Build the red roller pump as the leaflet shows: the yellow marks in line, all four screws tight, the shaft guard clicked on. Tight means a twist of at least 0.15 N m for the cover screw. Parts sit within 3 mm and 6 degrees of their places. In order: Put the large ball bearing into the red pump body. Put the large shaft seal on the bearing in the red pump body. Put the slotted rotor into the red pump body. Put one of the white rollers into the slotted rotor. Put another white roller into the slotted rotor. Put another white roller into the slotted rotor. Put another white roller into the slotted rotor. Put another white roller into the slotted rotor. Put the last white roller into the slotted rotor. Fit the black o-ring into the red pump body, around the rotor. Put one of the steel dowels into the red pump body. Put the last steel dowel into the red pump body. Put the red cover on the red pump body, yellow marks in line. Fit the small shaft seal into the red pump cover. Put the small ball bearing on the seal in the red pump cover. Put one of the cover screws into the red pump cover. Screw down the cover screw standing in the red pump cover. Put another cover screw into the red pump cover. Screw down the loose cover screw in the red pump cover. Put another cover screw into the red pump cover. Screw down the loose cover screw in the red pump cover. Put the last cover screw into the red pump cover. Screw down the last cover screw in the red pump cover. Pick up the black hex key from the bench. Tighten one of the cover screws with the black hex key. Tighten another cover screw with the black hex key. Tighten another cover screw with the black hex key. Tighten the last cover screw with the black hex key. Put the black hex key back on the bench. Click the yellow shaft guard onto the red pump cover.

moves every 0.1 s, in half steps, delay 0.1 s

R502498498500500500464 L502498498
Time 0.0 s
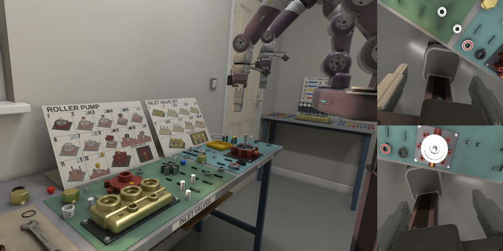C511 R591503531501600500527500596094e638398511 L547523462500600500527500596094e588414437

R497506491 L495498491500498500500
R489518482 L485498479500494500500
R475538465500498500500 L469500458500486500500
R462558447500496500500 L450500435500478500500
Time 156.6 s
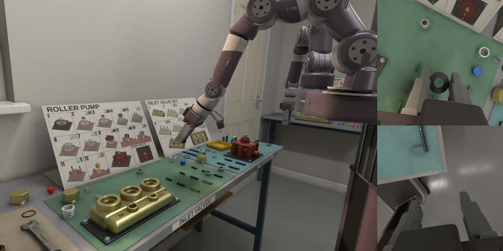C511 R648556582500600500561500579058e645437548 L497554462452585521540500592030e554444435

L582498577500524500500
L586498579500526500500
L590498580502528498500
L590498580502528498500
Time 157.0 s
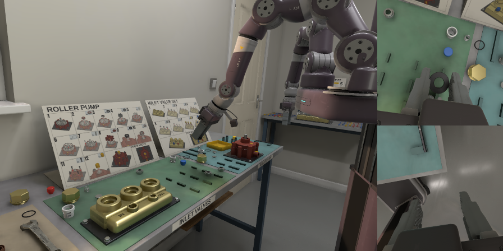C511 R648556582500600500561500579058e645437548 L514554478456585529556501583030e561441443

L590498580502528498500
L588498582502528498500
L590498582502528498500
L590498580502528498500
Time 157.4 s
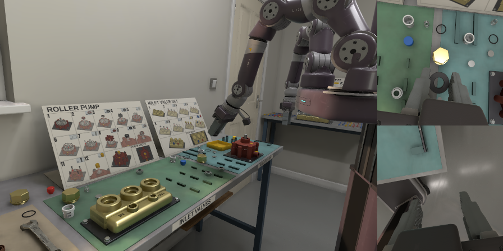C511 R648556582500600500561500579058e644437548 L532554494463585537571500571030e570440452

L590498580502528498500
L590498580502528498500
L590496580500528498500
L590496580500528498500
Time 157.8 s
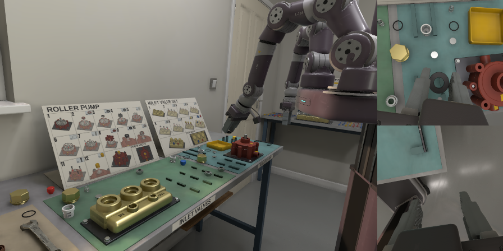C511 R648556582500600500561500579058e644437548 L551554511471585544583499556030e580440461

L590496580502528498500
L588498578502528498500
L581500573500526498500
L571504561500524500500
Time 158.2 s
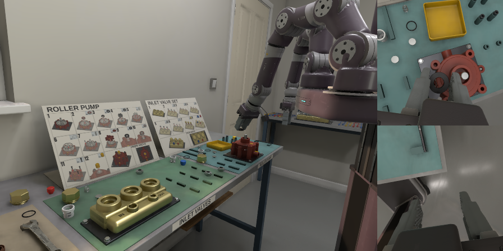C511 R648556582500600500561500579058e644437548 L569554527480585549592499539030e590442468

L546514540500518502500
L525526518500512502500
L509520506
hold
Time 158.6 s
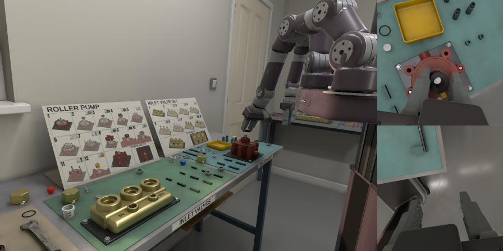C511 R649556582500600500561500579058e644437548 L577557534484585550596500529030e595446473

L500498500
hold
hold
L496504497
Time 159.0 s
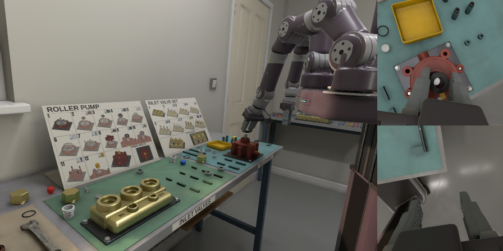C511 R648556582500600500561500579058e644437548 L578558534485585550596500529030e595447473

L492510499
L494510499
L498506498
L501506496
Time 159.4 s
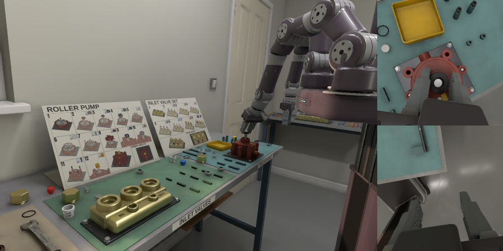C511 R648556582500600500561500579058e644437548 L577560535485585550596500529030e594449474

L501506496
L500504498
L500502498
L500502498
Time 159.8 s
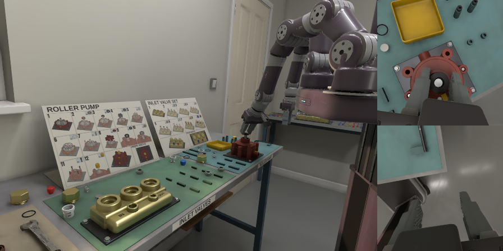C511 R648556582500600500561500579058e644437548 L577561535485585550596500529030e594450474

hold
L500502498
hold
hold
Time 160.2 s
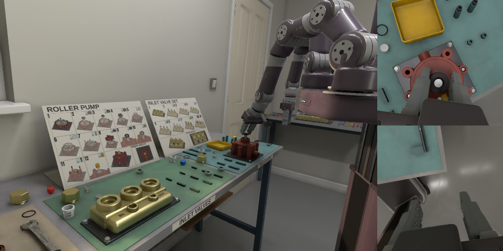C511 R648556582500600500561500579058e644437548 L577561535485585550596500529030e594450474

L501504496
L501508496
L500512498
L500520498
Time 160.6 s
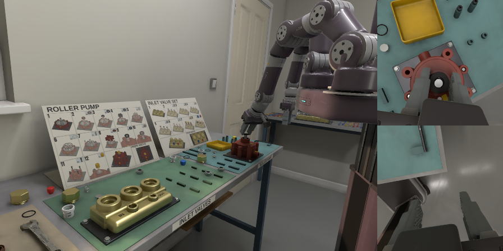C511 R648556582500600500561500579058e644437548 L577562535485585550596500529031e594450474

L500524498
L500518498500500500496
L501512496500500498511
hold
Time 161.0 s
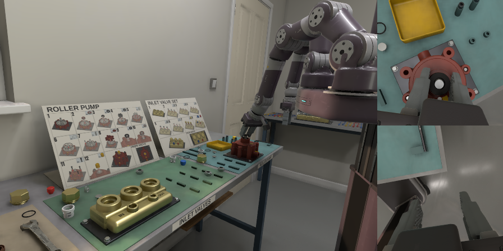C511 R649556582499600500561500579058e644437548 L577565535484585551596500529031e594453475

hold
hold
L500500498500500500500
hold
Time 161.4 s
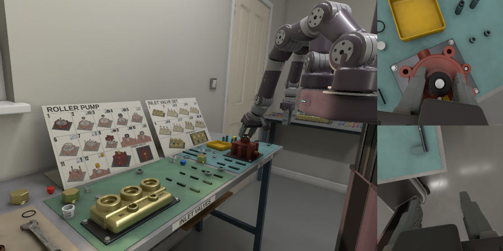C511 R648556582500600500561500579058e644437548 L577566534485585550596500529042e593454475

hold
L502496498485500495500
L503492496471500491500
L501486496466500488500
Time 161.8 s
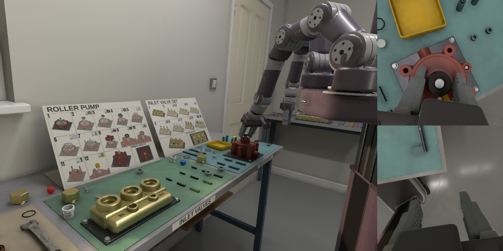C511 R648556582500600500561500579058e644437548 L577565534487589544596500529042e593453475

L499484494464500488500
L499482494464500488500
L503482492464500488500
L503482492463500490500
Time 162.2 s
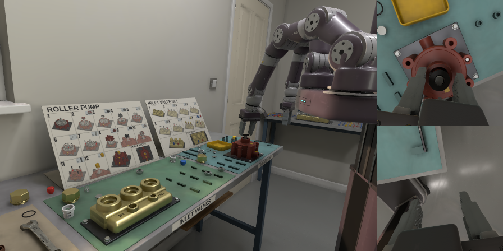C511 R648556582500600500561500579058e644437548 L577563534495598520596499529042e592452478

L501484494465500490500
L501490496479500492500
L501496496492500497500
hold
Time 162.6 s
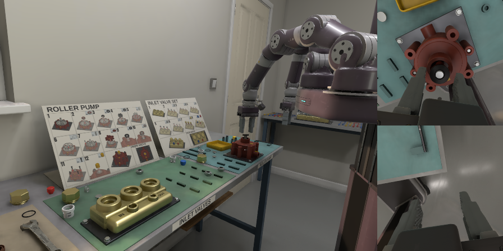C511 R648556582500600500561500579058e644437548 L577560533500600500596500529042e591457482

L501498496500500500477
hold
hold
hold
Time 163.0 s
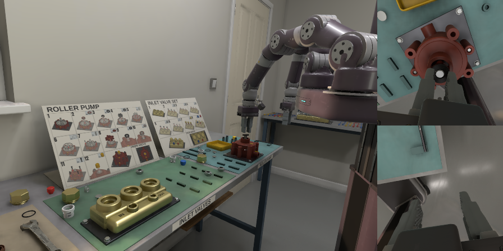C511 R648556582500600500561500579058e644437548 L577560533500600500596500529019e591457482

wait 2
L501502496
L503504496
L503506496
L500506498
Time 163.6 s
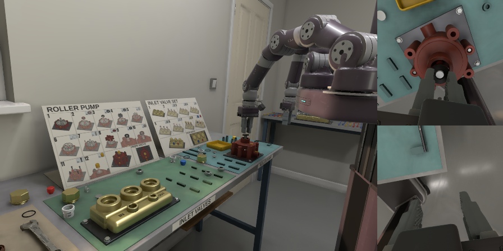C511 R648556582500600500561500579058e644437548 L577561533500600500596500529019e591457482

L500504498
L500502498
L500502498
L500504498
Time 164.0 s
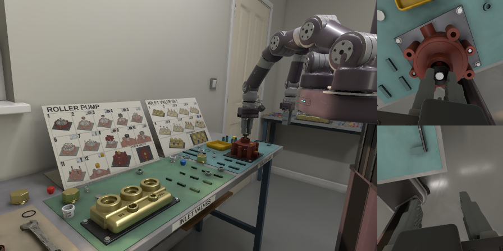C511 R648556582500600500561500579058e644437548 L577562532500600500596500529019e591458482

L500504498
L500502498
hold
hold
